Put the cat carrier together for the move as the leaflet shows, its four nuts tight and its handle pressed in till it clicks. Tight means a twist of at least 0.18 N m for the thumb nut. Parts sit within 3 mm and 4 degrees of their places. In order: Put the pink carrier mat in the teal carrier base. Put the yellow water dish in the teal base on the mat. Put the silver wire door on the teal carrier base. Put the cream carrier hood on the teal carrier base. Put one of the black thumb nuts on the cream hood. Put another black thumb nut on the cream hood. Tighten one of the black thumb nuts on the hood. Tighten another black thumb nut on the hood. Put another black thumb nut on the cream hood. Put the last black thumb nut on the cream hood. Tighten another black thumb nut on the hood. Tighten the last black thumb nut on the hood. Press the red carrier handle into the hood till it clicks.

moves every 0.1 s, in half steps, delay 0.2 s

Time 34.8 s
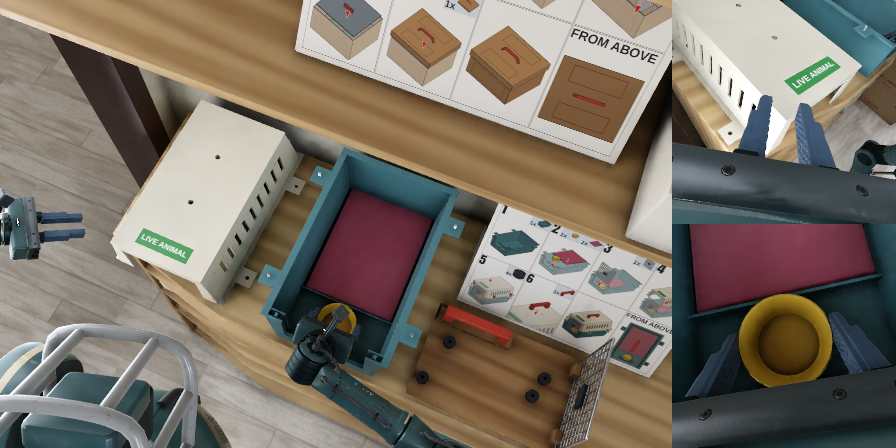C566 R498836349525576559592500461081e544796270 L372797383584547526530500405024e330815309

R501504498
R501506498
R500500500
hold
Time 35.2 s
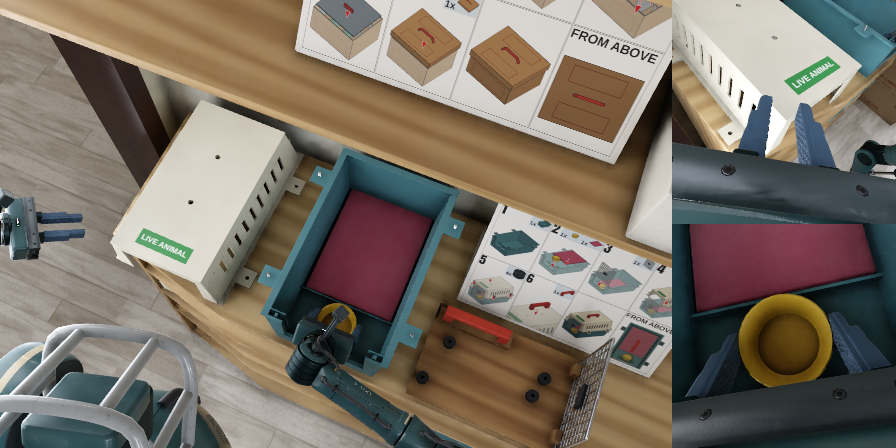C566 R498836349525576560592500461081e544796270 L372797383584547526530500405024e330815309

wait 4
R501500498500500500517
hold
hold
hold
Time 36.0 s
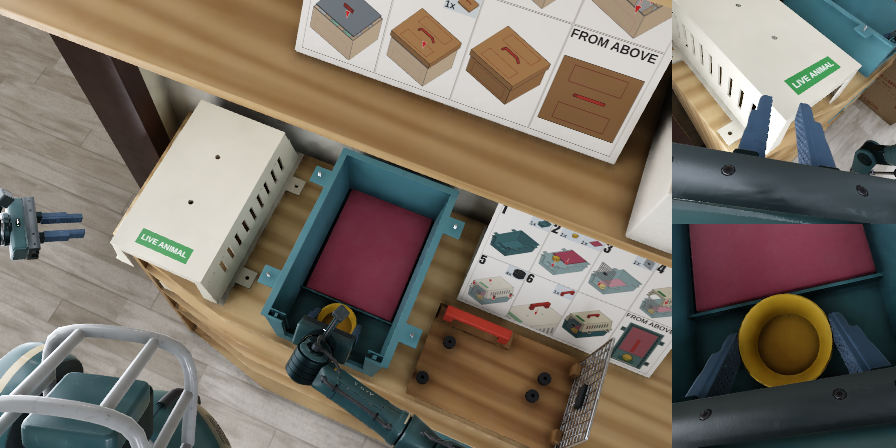C566 R498836349525577559592500461090e544796270 L372797383584547526530500405024e330815309

hold
R499492497
R496482494
R495472488
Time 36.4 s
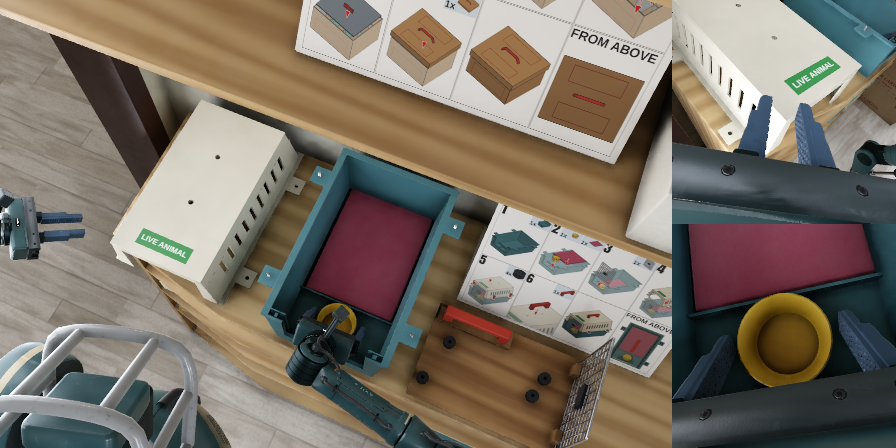C566 R498836349525577559592500461098e544796270 L372797383584547526530500405024e330815309

R495464487
R498452495
R504446506503500499500
R512436521508500497500
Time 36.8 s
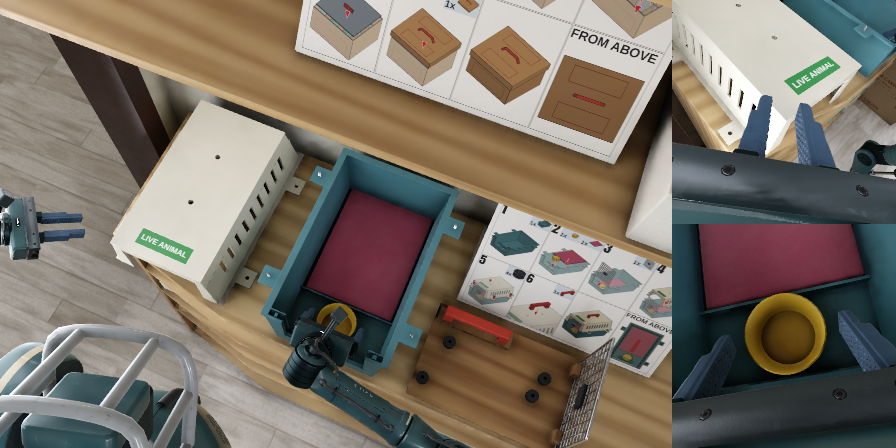C566 R497828347525577559592500461098e545793271 L372797383584547526530500405024e330815309

R520426537511500496500
R524422546512500495500
R525420548512498495500
R521432539509498496500
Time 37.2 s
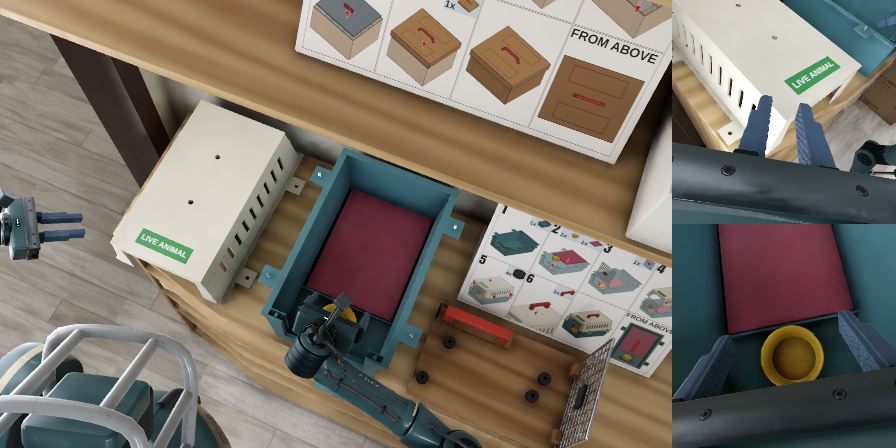C566 R501812354527571564592500461098e547787275 L372797383584547526530500405024e330815309

R515450528508500497500
R508474515
R504490506
hold
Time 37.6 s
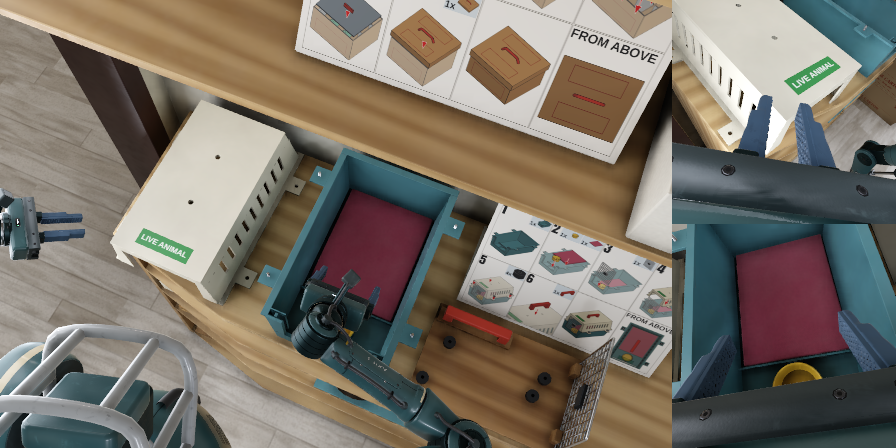C566 R504801360528567568592501462098e547783278 L372797383584547526530500405024e330815309

hold
R505514516496500500460
R512528535490500502460
R518542554486500506460
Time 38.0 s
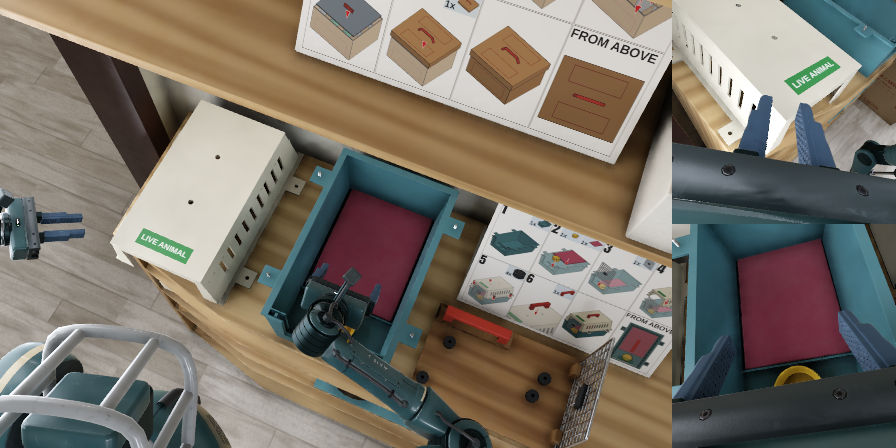C566 R505801361528568568592500462093e547783279 L372797383584547526530500405024e330815309

R523552567482500509460
R526556573479500510460
R528558574480500508460
R524556572480500508460
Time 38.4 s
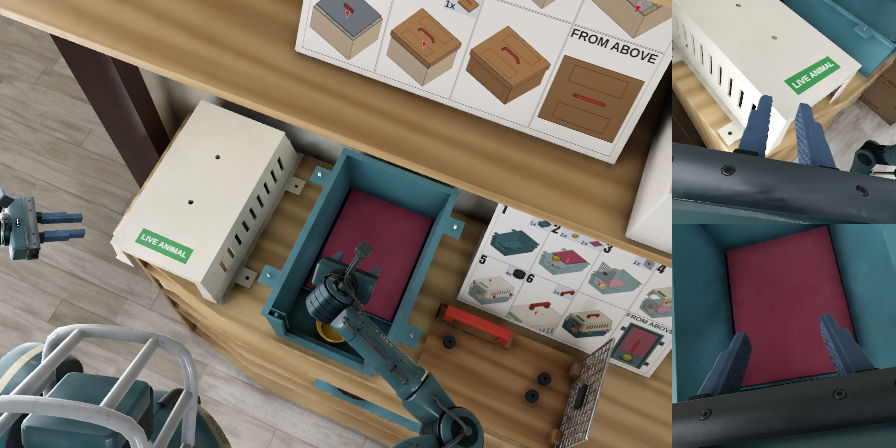C566 R509812375524578558592500461058e543784285 L372797383584547526530500405024e330815309

R523558570480500508460
R518564549486500506460
R509570527
R504560511
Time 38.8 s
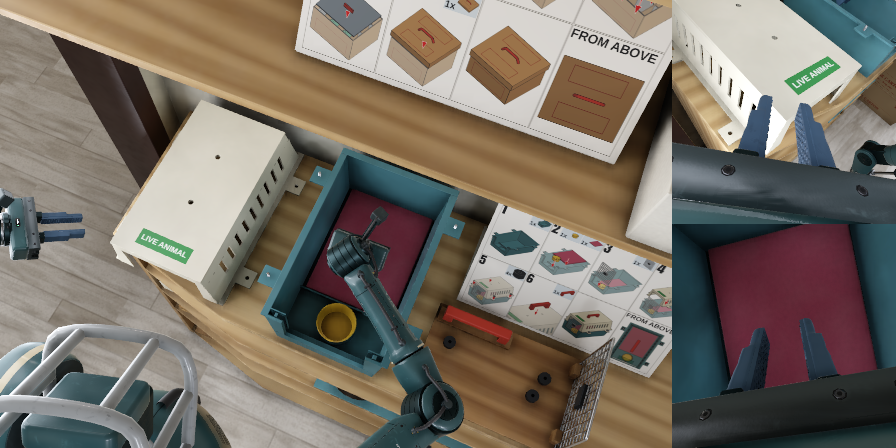C566 R514825389519586546592500461022e536785295 L372797384584547526530500405024e330815309

R501548503500500500500
R500530500
R498520499
hold
